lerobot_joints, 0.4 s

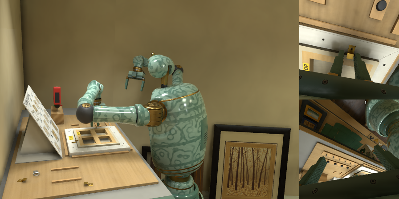R joints -5 116 38 101 -77 108 83, 451 -332 1082, 0 39 -92, -100 0 0, 110. L joints 105 37 -76 110 -131 129 -22, 484 146 945, 0 0 -100, -76 -65 0, 24. Torso joints 202. Base. Camera -301 1479 1450, 32 -92 -22, -94 -34 5
{"right_j1.pos": -5.4, "right_j2.pos": 116.0, "right_j3.pos": 38.0, "right_j4.pos": 101.1, "right_j5.pos": -76.8, "right_j6.pos": 107.8, "right_j7.pos": 83.3, "right_grip.pos": 100, "left_j1.pos": 105.1, "left_j2.pos": 37.2, "left_j3.pos": -76.4, "left_j4.pos": 110.4, "left_j5.pos": -131.3, "left_j6.pos": 128.9, "left_j7.pos": -22.1, "left_grip.pos": 21, "t1.pos": 201.7, "forward.pos": 0.0, "left.pos": 0.0, "turn_left.pos": 0.0}

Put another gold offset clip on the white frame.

{"right_j1.pos": -5.2, "right_j2.pos": 116.0, "right_j3.pos": 38.0, "right_j4.pos": 101.1, "right_j5.pos": -76.8, "right_j6.pos": 107.9, "right_j7.pos": 83.3, "right_grip.pos": 100, "left_j1.pos": 103.7, "left_j2.pos": 47.2, "left_j3.pos": -71.5, "left_j4.pos": 114.6, "left_j5.pos": -133.4, "left_j6.pos": 136.5, "left_j7.pos": -5.1, "left_grip.pos": 31, "t1.pos": 200.9, "forward.pos": 0.0, "left.pos": 0.0, "turn_left.pos": 0.0}
